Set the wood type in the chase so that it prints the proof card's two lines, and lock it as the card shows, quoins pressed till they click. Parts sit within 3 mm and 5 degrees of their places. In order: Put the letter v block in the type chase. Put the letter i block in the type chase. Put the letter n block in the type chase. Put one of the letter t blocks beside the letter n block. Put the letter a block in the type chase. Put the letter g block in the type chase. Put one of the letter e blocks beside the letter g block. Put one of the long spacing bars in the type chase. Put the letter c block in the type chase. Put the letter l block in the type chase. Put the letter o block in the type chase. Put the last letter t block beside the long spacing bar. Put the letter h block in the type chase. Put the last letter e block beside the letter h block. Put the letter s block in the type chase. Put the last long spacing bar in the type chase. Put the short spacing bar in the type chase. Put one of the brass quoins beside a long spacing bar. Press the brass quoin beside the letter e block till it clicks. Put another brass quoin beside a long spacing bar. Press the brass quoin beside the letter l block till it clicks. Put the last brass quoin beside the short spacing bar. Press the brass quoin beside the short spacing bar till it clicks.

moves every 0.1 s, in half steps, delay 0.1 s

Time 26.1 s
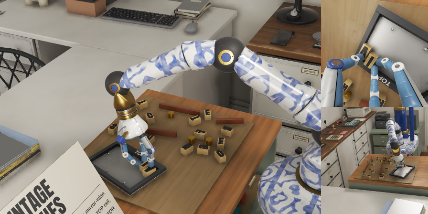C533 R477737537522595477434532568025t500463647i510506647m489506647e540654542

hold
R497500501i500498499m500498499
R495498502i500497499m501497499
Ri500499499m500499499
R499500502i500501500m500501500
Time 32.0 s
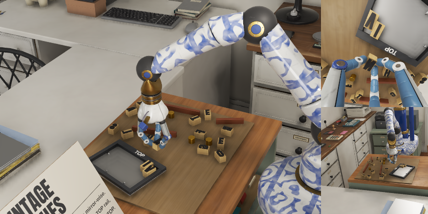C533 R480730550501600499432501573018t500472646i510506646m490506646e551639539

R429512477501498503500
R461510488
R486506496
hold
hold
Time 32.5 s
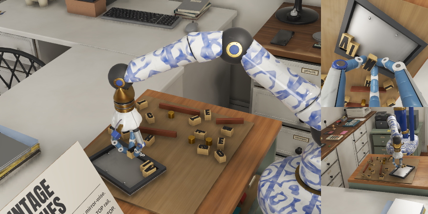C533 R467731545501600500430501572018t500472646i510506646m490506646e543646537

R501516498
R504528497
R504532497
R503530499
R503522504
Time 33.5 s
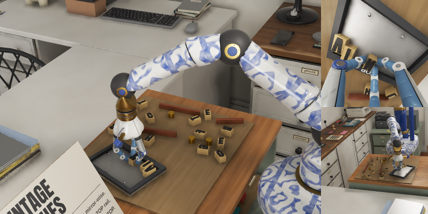C533 R468739545501600499430502572018t500472646i510506646m490506646e542648539

hold
Rt500493500i500500501m499500501
Rt500489500i499500502m499500502
Rt500485500i497499502
Rt500494500i499500501
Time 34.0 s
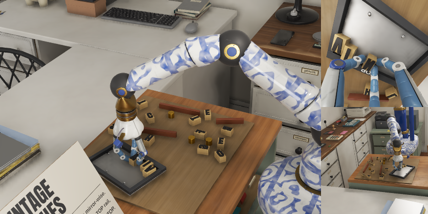C533 R467739546501600499430501572024t500464646i510506647m489506647e542648539

Rt500502500i500500499
Rt500506500m501500499
Rt500505500
Rm500500499
Rt500500501
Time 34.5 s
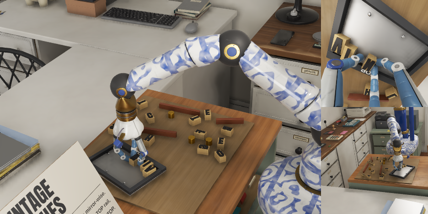C533 R467739545501600499430501572023t500465646i510506647m490506647e542648539

Rt500499500
Rt500498500
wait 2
R497498501486500487500
R496496505473500474500
R497498505469500472500
R503498499472500476500
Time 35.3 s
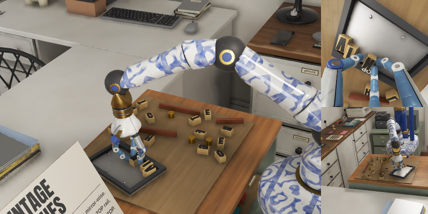C533 R467738546513598487432519570024t500462646i510506647m490506646e536661543

R516498485483500485500
R527502475
R526502477
R516502485
R508502493
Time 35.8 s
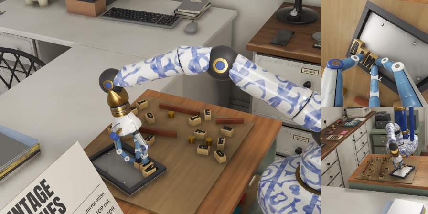C533 R472737541522595477434532568024t500462646i510506647m490506646e537660543

R503500499
R497498501
R495498502i500498500m500498500
R496498503i500499500
Rm501500500
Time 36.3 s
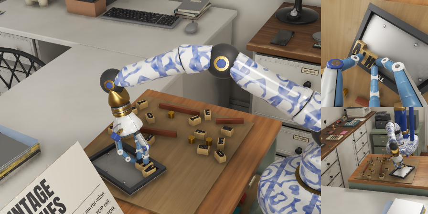C533 R472737541522595477434532568025t500462646i510506647m490505647e536660543

Rm500501500
hold
R500500500502500501500
R500488500508500506500
R503474504514496513500
R516476514508476515500
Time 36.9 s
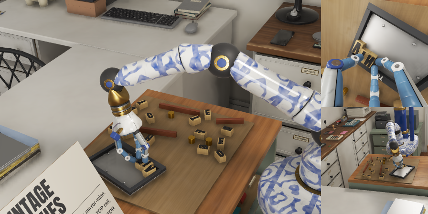C533 R472735541519596481433527569025t500462646i510505647m490506647e539654542

R528488529498454514500
R545496546492428516500e549464541
R560498560491406518500
R569500566491394518500
R567502565494394517500
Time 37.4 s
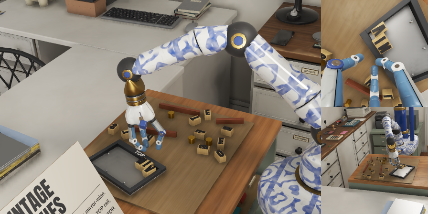C533 R483732553512598488402514513025t500462646i510505647m490506647e553644552

R567502565494394517500
R567500565495394515500
R566500567496392514500
R565502564498394513500e570488540
R567502565501392512500e572492539
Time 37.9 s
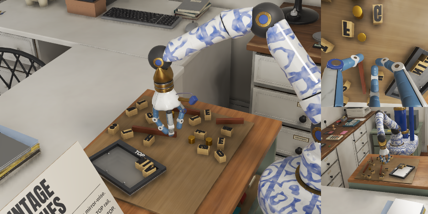C533 R501732572506600493437499422025t500462646i510505647m490506647e573638563

R567500565502392510500
R565500564503394508500
R564502561503398508500
R553508552502414505500
R536512537503440504500
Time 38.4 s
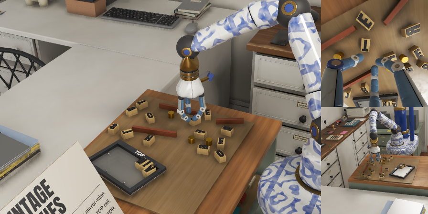C533 R520732591500600499538499407025t500462646i510505647m490506647e591638571

R518510518502468501500
R506504505
hold
R500502500500500500500
hold
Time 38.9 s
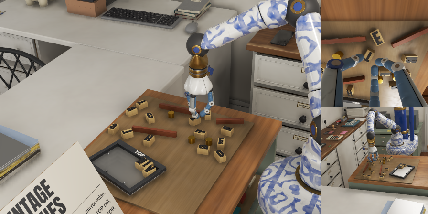C533 R522733593500600500551500414025t500462646i510505647m490506647e594639573

hold
R499516502
R497530505
R497532505500498500500
R499530502
R499522502
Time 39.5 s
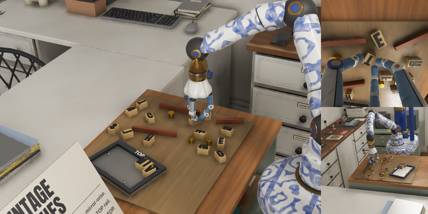C533 R522738594500600500551500414025t500462646i510505647m490506647e592642575

R498514504
hold
hold
R500502500
hold
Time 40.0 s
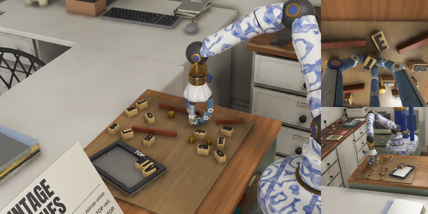C533 R521741595500600500551500414025t500462646i510505647m490506647e592643576

Rt500509500
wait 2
Rt500503500
Rt500505500m500499500
Rt500506500
Rt500507499m500498500
Rt500507498m501497499
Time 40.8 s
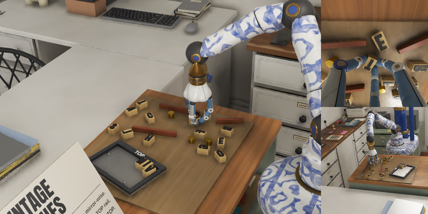C533 R521741595500600500551500414019t500472647i510507647m489507647e592643576

Rt500506497i500498499m501496499
Rm501495499
hold
hold
R500490500
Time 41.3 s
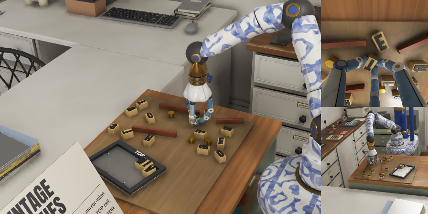C533 R521741595500600500551500414019t500473646i510507647m490507647e592643576

R500478500
R500466500
R498460499500504500500
R483466490500524500500e493486486
R465476475501548498500
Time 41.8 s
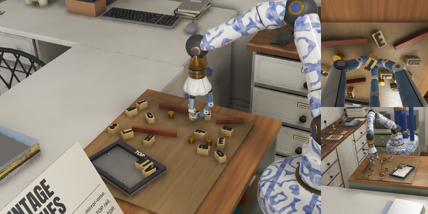C533 R521732594499600500548500412019t500473646i510507646m489507647e592639572

R446490459501576498500
R430498447500598500500
R424502442500606500500
R424502442500608500500
R424502442500608500500
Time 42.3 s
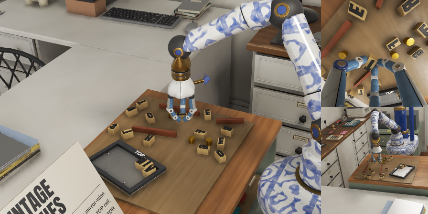C533 R504730581500600500468500405019t500473646i510507646m489507647e575637563

R423502444500608500500e435508465
R423502444502608501500e437512464
R425504443502608501500
R425502443502606501500
R425502443502606501500
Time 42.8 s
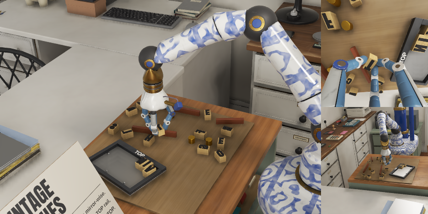C533 R483730565501600500402501479019t500473646i510507646m489507647e556641552

R425502444502608501500
R426504445502606501500
R442508455501584503500
R458512467501560503500
R479508483501532503500
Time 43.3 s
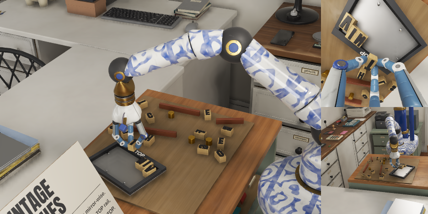C533 R464731550501600500423501564019t500473646i510507646m489507647e541650540

hold
hold
R502502501500500500500
hold
R500504500
R503514499
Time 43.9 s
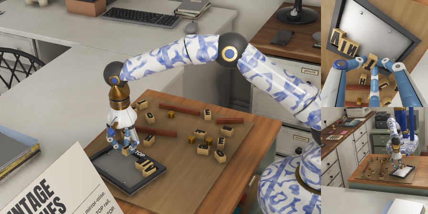C533 R463731549500600500430500571019t500473646i510507646m489507647e541650539

R503526499
R503532499
R502530501
R504522502
R504514502
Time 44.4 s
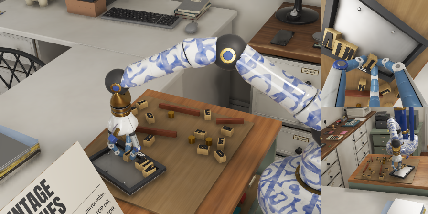C533 R463738549500600500430500571019t500473646i510507646m489507647e540652540

hold
hold
Rt500489500i500498500m500499499
Rt500485500i501497501
Rt500485499i501497501m500499499
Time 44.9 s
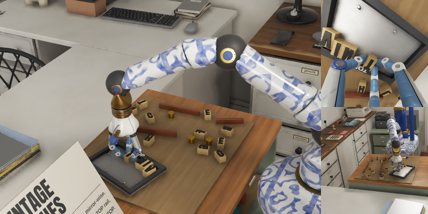C533 R464739549500600500430500571023t500464646i510505647m490505646e540652540

Rt500493500i500500501
Rt500502500i499501499
Rt500507501m500501501
hold
Rt500503500i500501500
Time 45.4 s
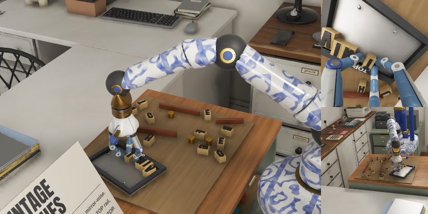C533 R464739549500600500430500571024t500463647i510505646m490506647e540652540

Rt500499500
Rt500499500
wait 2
R498500504480502491500
R497498505462502482500
R498500508458502480500
R504498502464504483500
